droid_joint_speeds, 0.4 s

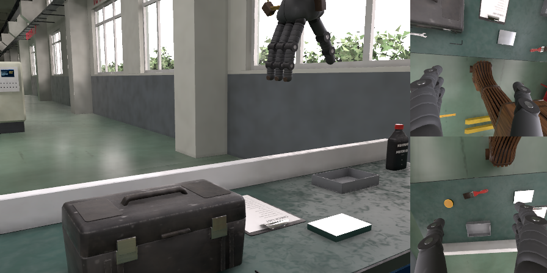R joints -3 147 115 -37 66 105, 436 -369 499, 0 0 -100, 0 100 0, 126, tips 0 -75 145, 23 74 147, 0 74 147, -23 74 147. L joints 21 108 126 -55 86 -54, 371 360 491, 7 -22 -97, 2 -98 22, 126, tips 0 76 145, 23 -74 147, 0 -74 147, -23 -74 147. Torso joints 838. Camera -181 930 469, 85 -51 -16, -52 -86 -1

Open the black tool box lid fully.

[0.00, 0.00, 0.00, 0.00, 0.00, 0.00, 0.00, 0.000, 0.000, 0.000, 0.000, 0.000, 0.000, 0.000, 0.000, 0.000, 0.000, 0.000, 0.000, -0.43, -0.25, -0.05, -0.21, -0.50, 0.07, 0.00, 0.000, 0.000, 0.000, 0.000, 0.000, 0.000, 0.000, 0.000, 0.000, 0.000, 0.000, 0.000, 0.000]
